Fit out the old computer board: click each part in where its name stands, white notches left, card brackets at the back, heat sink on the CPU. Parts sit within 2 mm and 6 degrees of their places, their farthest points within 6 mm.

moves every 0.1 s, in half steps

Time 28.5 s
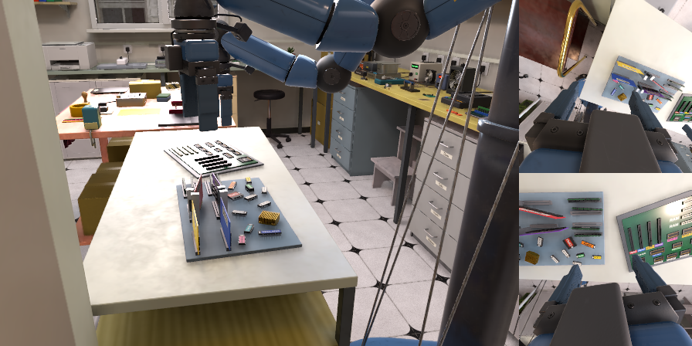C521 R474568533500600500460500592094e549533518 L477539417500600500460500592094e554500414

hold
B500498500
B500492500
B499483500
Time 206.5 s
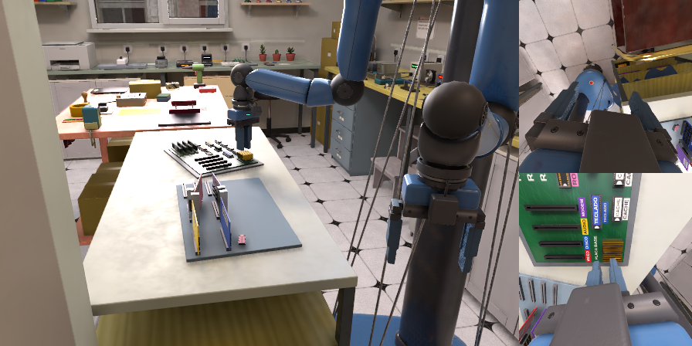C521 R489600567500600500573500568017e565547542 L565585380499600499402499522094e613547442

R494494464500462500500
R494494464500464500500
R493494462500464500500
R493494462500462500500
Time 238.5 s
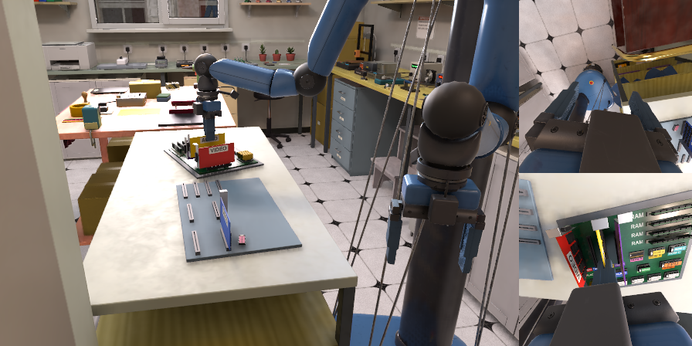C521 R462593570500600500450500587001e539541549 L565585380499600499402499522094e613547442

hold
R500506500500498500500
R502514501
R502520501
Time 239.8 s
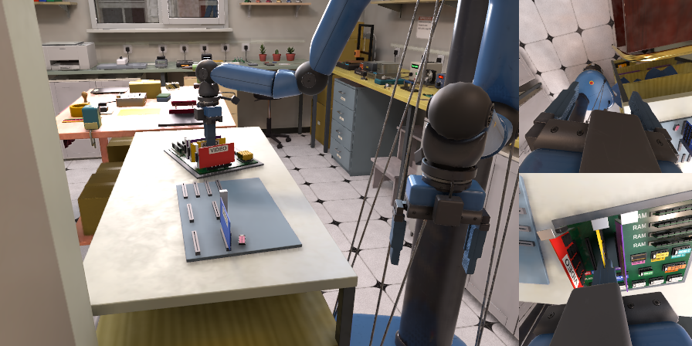C521 R462597570499600501449499586001e538540549 L566585380499600499402499522094e613547442

hold
hold
R503534499
R503524499
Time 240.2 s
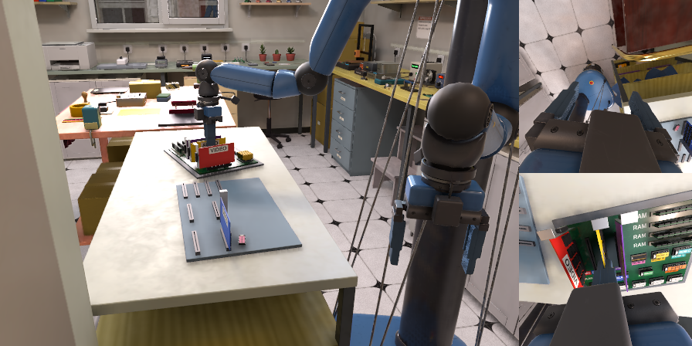C521 R462597570499600500449499586001e538541549 L566585380499600499402499522094e613547442

R503516499
R503508499
R503502499
R503498499
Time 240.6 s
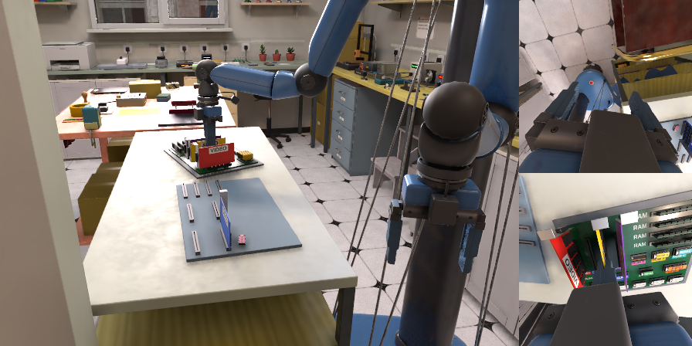C521 R462597570500600500449500586001e539541549 L565585380499600499402499522094e613547442

R503496499
R503494499
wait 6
R503492499
hold
hold
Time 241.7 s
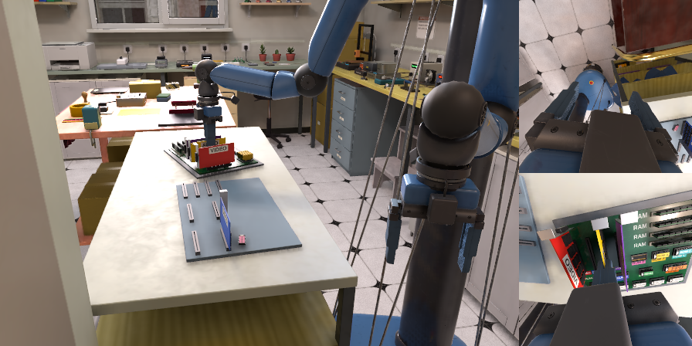C521 R462597570500600500449500586001e540541549 L565585380499600499402500522094e613547442

hold
R503492499501500498513
hold
hold
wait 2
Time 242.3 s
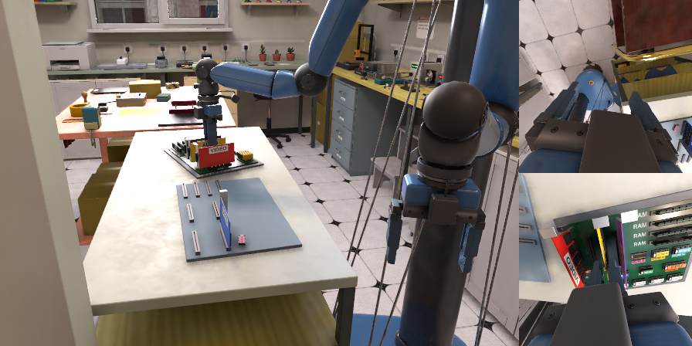C521 R462596570500600500449500586014e539541549 L565585380499600499402499522094e613547442

hold
R499494502
R499480502
R501462494499500502500
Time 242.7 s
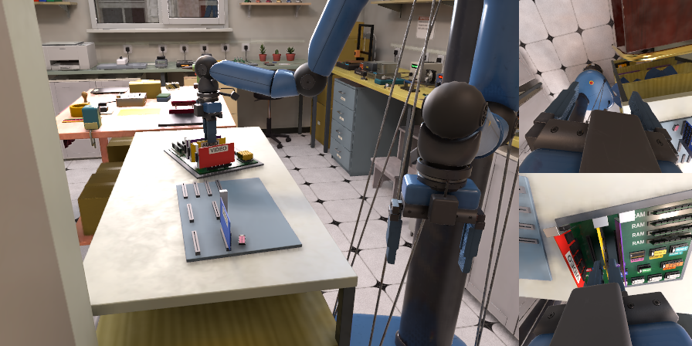C521 R462593570500600500449500586014e539541549 L565585380499600499402500522094e613547442

R504450482501500503500
R510456457501500503506
R517476428
R522492408500494500500
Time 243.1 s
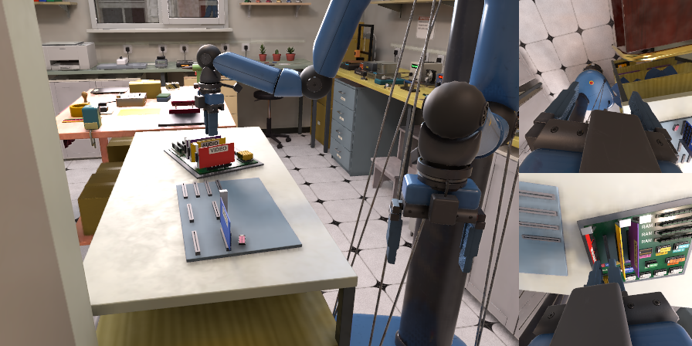C521 R465585558498600501449499586014e542542546 L565585380499600499402499522094e613547442

R523498399500484500500
R524498397498476499500
R525498395498468499500
R525498395500464500500
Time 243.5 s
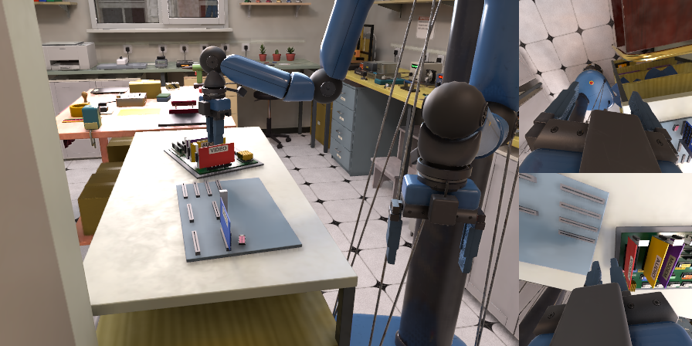C521 R470585535498600500432498574020e549544540 L565585380499600499402500522094e613547442

R525498395500464500500
R525500395498466499500
R523500394498466499500
R522498396498464499500
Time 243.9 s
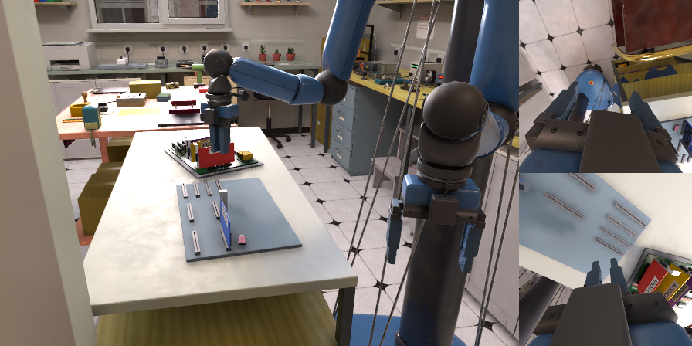C521 R476585511498600500415498553020e551545535 L565585380499600499402499522094e613547442

R522498396497464501500
R525498395498464499500
R527498397500464496500
R524498397500466496500
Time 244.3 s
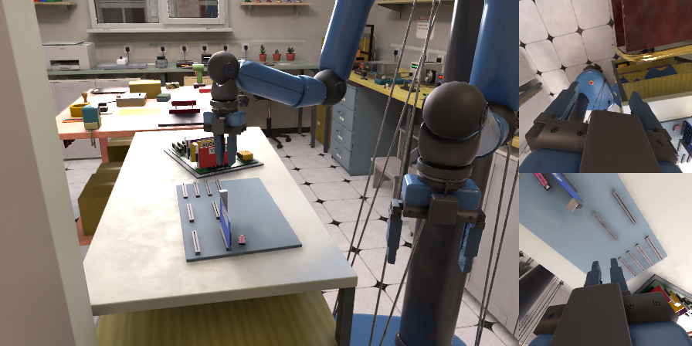C521 R482584488500600500404500528020e549544529 L565585380499600499402499522094e613547442

R522498396500466500500
R523498394500464500500
R525498395498464499500
R524504397498470499500
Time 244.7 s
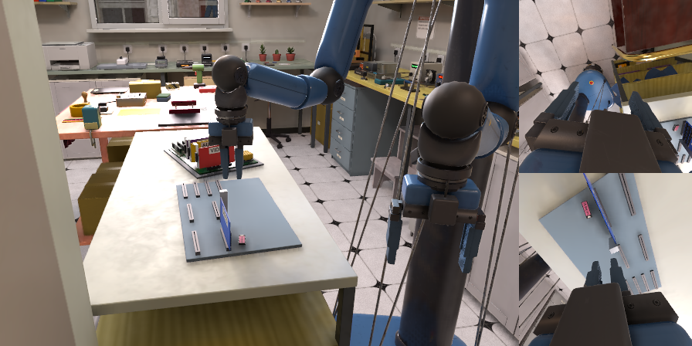C521 R487585465500600501400500501020e545541519 L565585380499600499402499522094e613547442

R523514399498482499500
R520534411497492501500
R516562432
R511576453
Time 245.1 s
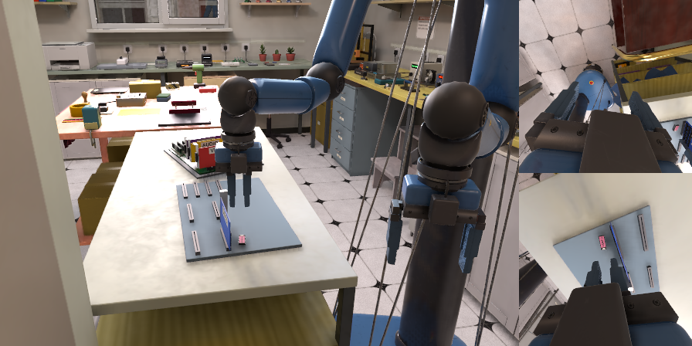C521 R492595447500600500400500495020e543537509 L565585380499600499402499522094e613547442

R506572471
R503560483
R500544493
R500528500500500500500
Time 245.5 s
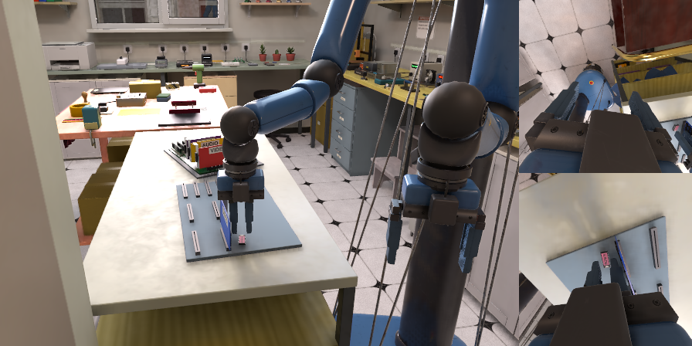C521 R492607444500600500400500495020e541535505 L565585380499600499402499522094e613547442

R500514500
R500506500
hold
hold
hold
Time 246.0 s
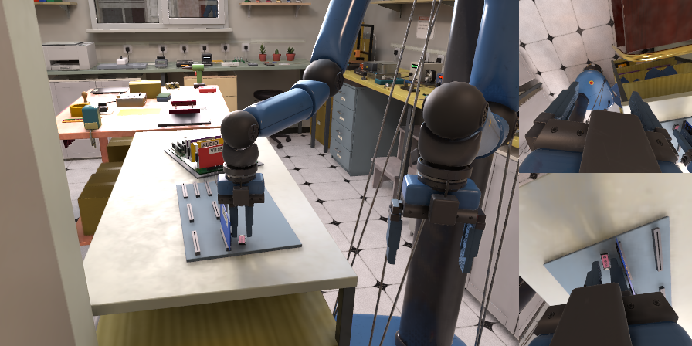C521 R492608444500600500400500495020e541534505 L565585380499600499402499522094e613547442

R500510500
R500520500500502500500
R500518500
R500510500
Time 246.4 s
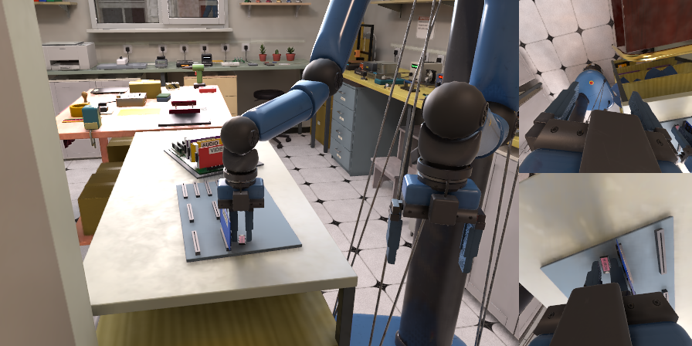C521 R492611443500600500400500496020e541534504 L565585380499600499402499522094e613547442

R500504500
hold
R500500500
R500500500500500500480
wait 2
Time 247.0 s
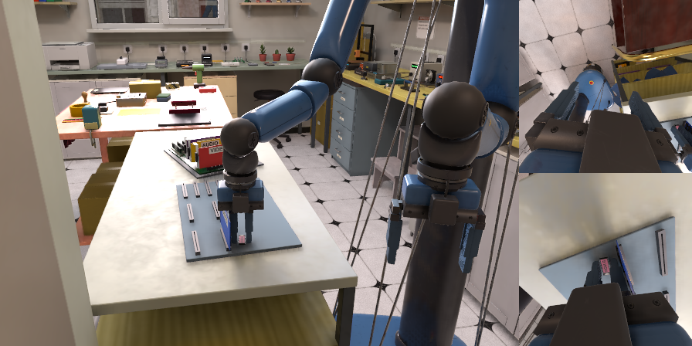C521 R492612443500600500400500496020e540534504 L565585380499600499402499522094e613547442

hold
hold
hold
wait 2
R501486503
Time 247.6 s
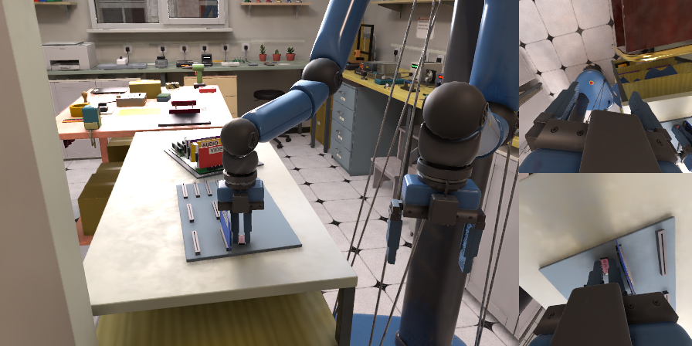C521 R492612443500600500400500496014e540534504 L565585380499600499402499522094e613547442

R501468510500504500500
R498446529500514500500
R497428550500526500500
R499422566500532500500
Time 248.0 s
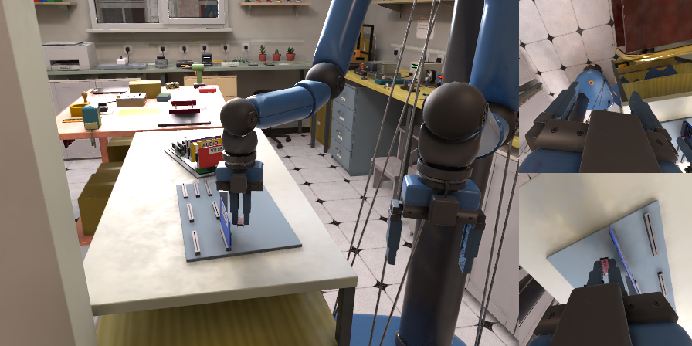C521 R492603448500600500400500503014e544538510 L565585380499600499402499522094e613547442

R498424572500534500500
R497440573501536498500
R497460573501538498500
R497480573503538499500
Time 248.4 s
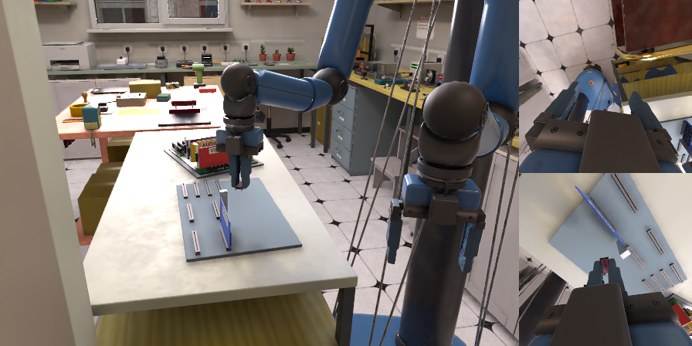C521 R491587465500600499406500533014e548542520 L565585380499600499402499522094e613547442

R496494575503538499500
R496500575500538500500
R496502575500536500500
R496500575500536500500
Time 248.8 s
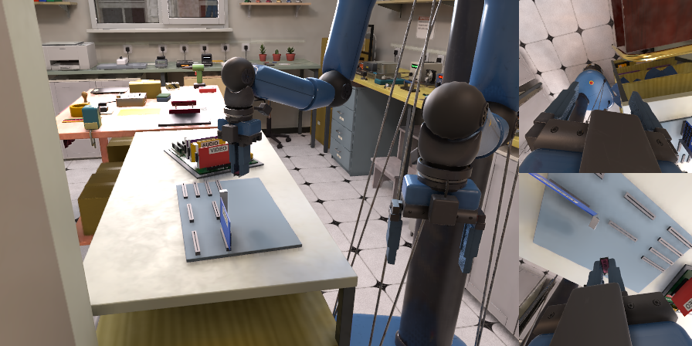C521 R490587482500600499419500559014e553544529 L565585380499600499402499522094e613547442

R494500574502538501500
R491500575502538501500
R491500575501536498500
R491500575501536498500
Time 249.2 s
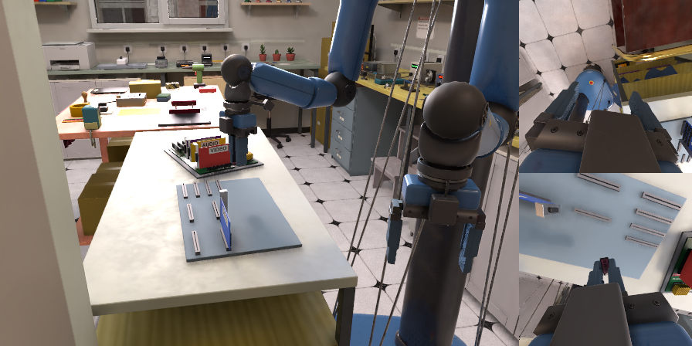C521 R488587499500600499439501579014e558546535 L565585380499600499402499522094e613547442

R489500574502538501500
R488500573502538501500
R486500571500536500500
R485498573500536500500
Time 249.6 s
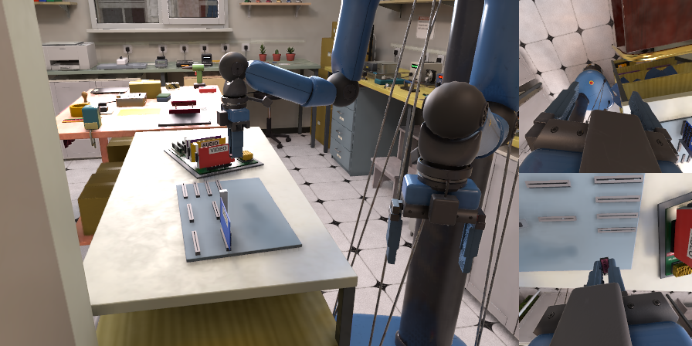C521 R486587515500600499464501593014e560546538 L565585380499600499402499522094e613547442

R482500574502538501500
R481500573502538501500
R480500570500538500500
R479500572501536498500
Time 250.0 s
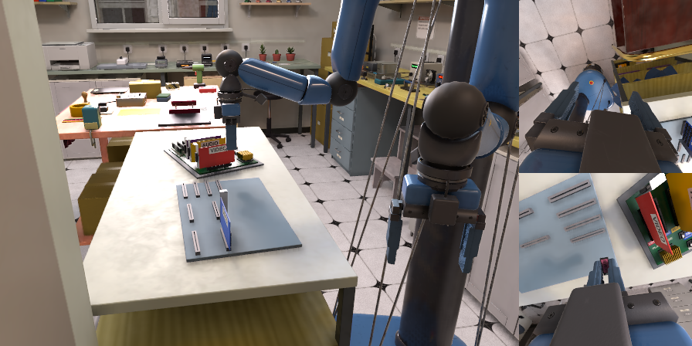C521 R481587531500600499493501600014e559546540 L565585380499600499402499522094e613547442

R477498571503536499500
R477498571502538501500
R475500570502538501500
R473500570500538500500
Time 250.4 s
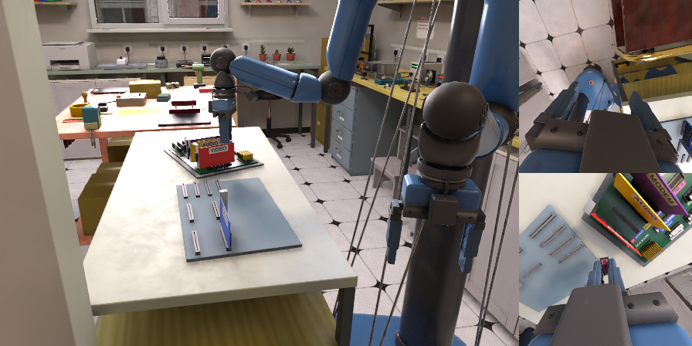C521 R476587547500600500522500598014e554545542 L565585380499600499402499522094e613547442

R473500570500536500500
R473498570502536501500
R471498569502538501500
R472500567500538500500
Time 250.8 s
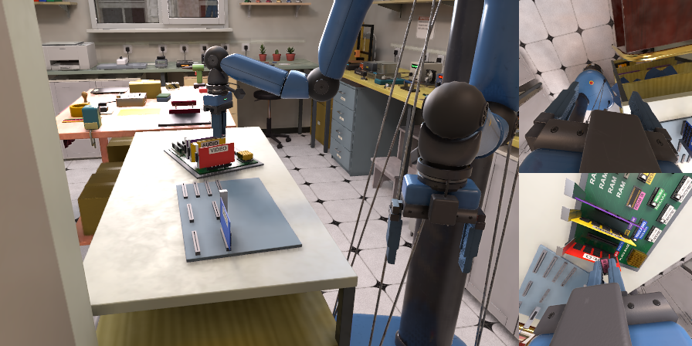C521 R470587563500600500549500587014e546544546 L565585380499600499402499522094e613547442

R472500567500536500500
R471498569502536501500
R471498569502538501500
R471500565500536500500
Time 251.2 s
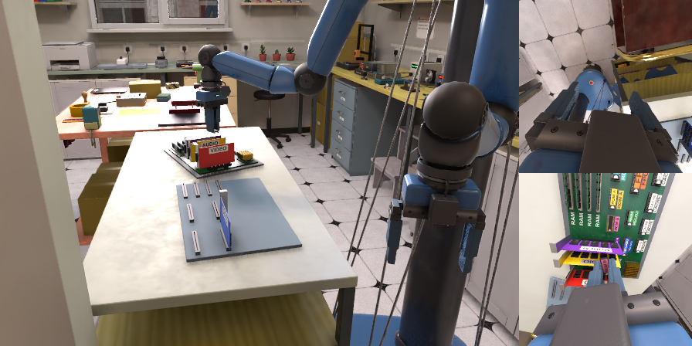C521 R463587578500600500572500570014e538540552 L565585380499600499402499522094e613547442

R474506557500532500500
R480528544502524501500
R487552532502516501500
R492566521500512500500
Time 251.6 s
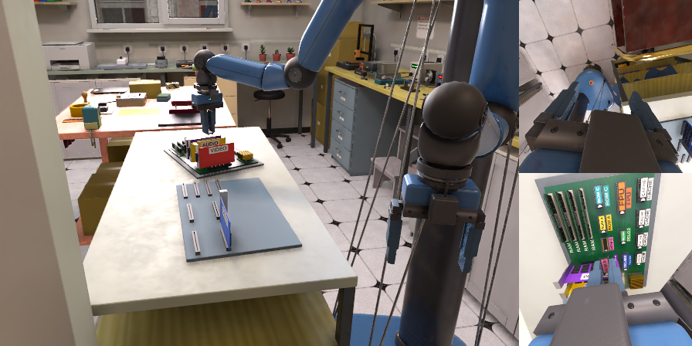C521 R459593588500600500584500554014e532537557 L565585380499600499402499522094e613547442

R494566513500508500500
R497554508502504501500
R498536503
R499520502
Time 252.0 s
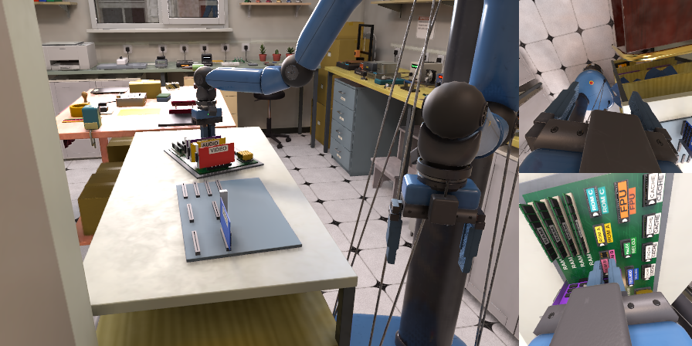C521 R458605590500600500586500551014e530536558 L565585380499600499402499522094e613547442

R500508500
R500502500
hold
hold
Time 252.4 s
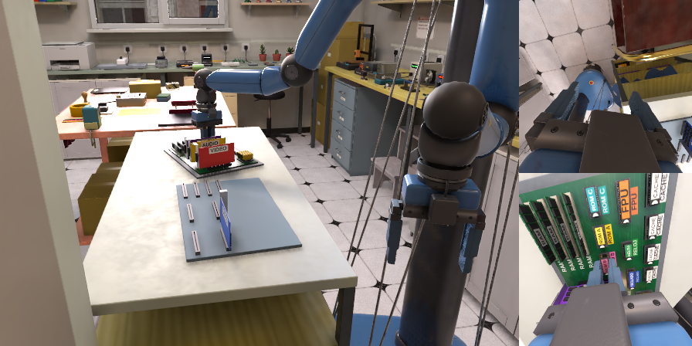C521 R458607590500600500586500551014e530536558 L565585380499600499402499522094e613547442

R502508501
R502518501
R500518500
R500512500
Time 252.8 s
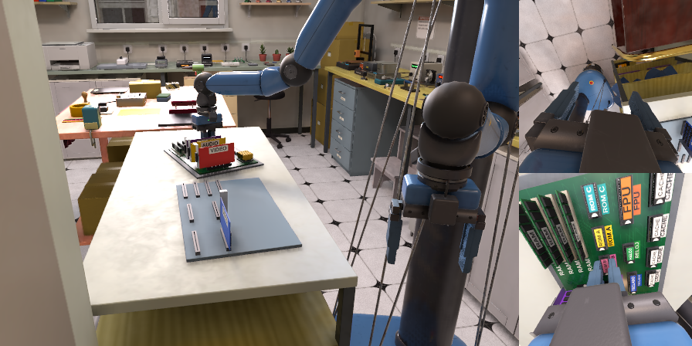C521 R458610590500600500586500551014e529535559 L565585380499600499402499522094e613547442

hold
R500504500
hold
hold
R500522500
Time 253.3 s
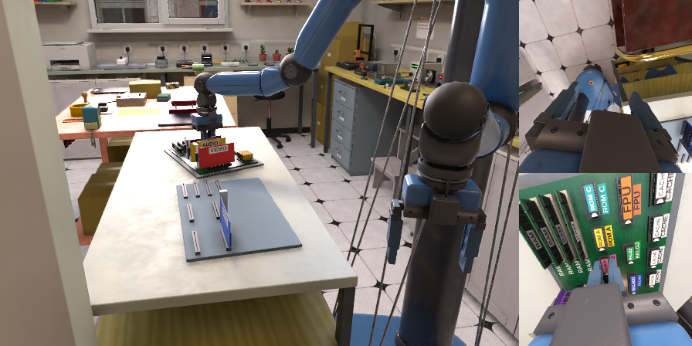C521 R458610590500600500586500551014e529535559 L565585380499600499402499522094e613547442

R500538500
R502538501
hold
hold
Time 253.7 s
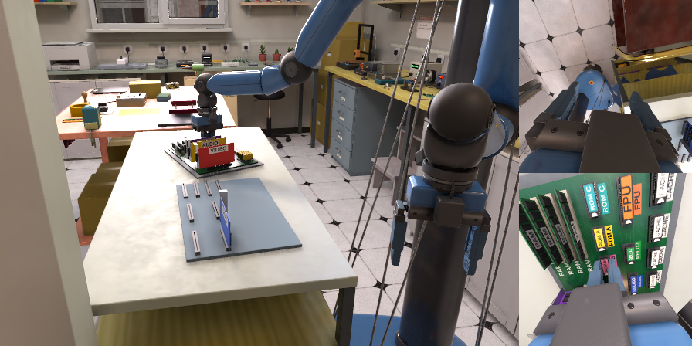C521 R458610590499600501586501551014e528534559 L566585380499600499402499522094e613547442

R502530501
R502522501
R500514500
R500508500
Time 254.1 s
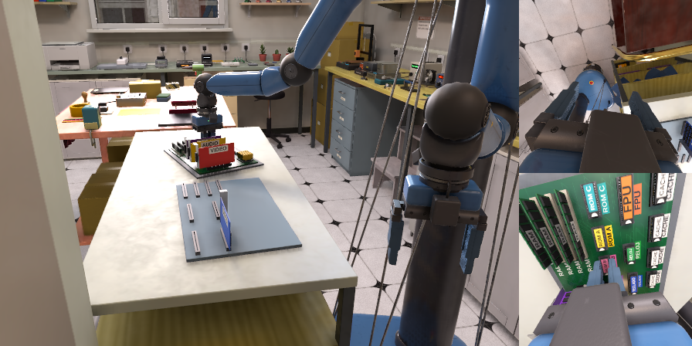C521 R458610590500600500586500551014e529535559 L565585380499600499402499522094e613547442

R500502500
R500498500
R500496500
R500494500
hold
